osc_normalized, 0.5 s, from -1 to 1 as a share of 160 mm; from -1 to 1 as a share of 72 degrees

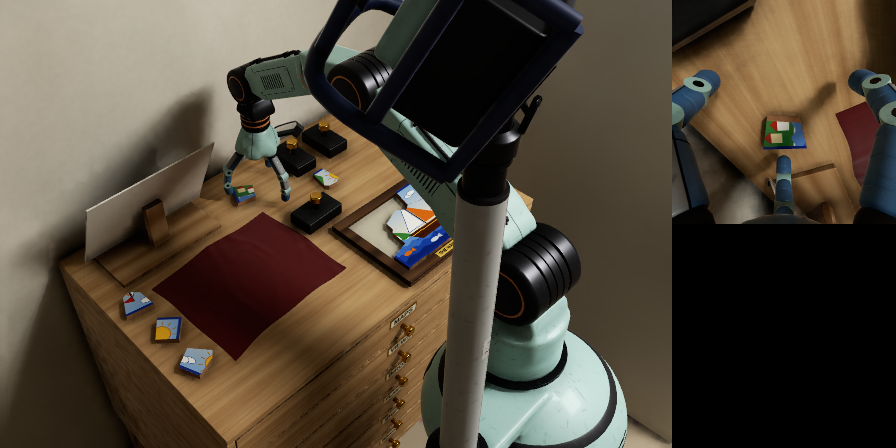R 646 -26 32, -1 0 -100, -58 81 1, 125, tips 0 -70 146, 61 36 147, -62 35 146. Base. Camera -316 697 1027, 52 -51 -69, -70 -71 0

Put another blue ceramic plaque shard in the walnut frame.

[0.016, 0.036, 0.026, 0.000, 0.000, -0.004, -0.23, 0.000, 0.099, 0.006, -0.113, -0.068, 0.000, 0.124, -0.069, 0.000, 0.000, 0.000, 0.000]
